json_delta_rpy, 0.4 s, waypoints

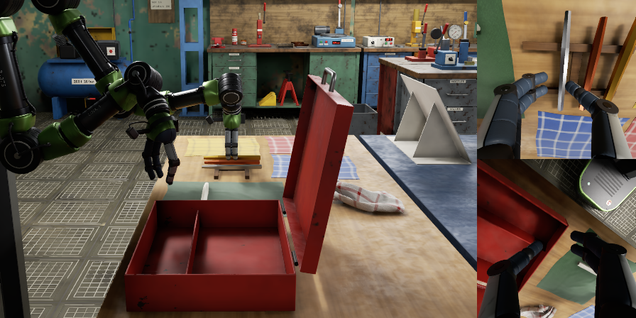R 464 -257 145, 0 -1 -100, -64 77 -1, 43, tips 0 -30 145, 12 30 147, -12 30 147. L 618 232 69, 0 0 -100, 3 100 0, 27, tips 0 22 146, 12 -22 147, -12 -21 147. Base. Camera 671 -1552 545, -2 96 -27, 100 2 0

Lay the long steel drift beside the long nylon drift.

{"right": {"position": {"x": 0.0, "y": -0.2, "z": -0.1}, "thumb": {"thumb_x": 0.0, "thumb_y": -0.3, "thumb_z": 0.0}, "index": {"index_x": 0.0, "index_y": -0.5, "index_z": -0.1}, "middle": {"middle_x": 0.0, "middle_y": -0.5, "middle_z": -0.1}}, "left": {"position": {"x": 4.3, "y": 10.7, "z": -38.2}, "rotation": {"roll": -0.1, "pitch": 0.1, "yaw": 3.2}, "thumb": {"thumb_x": 0.0, "thumb_y": -0.4, "thumb_z": 0.2}, "index": {"index_x": 0.0, "index_y": -0.2, "index_z": 0.1}, "middle": {"middle_x": 0.0, "middle_y": 0.4, "middle_z": 0.0}}, "base": {"forward": 0.0, "left": 0.2, "turn_left": 0.0}}
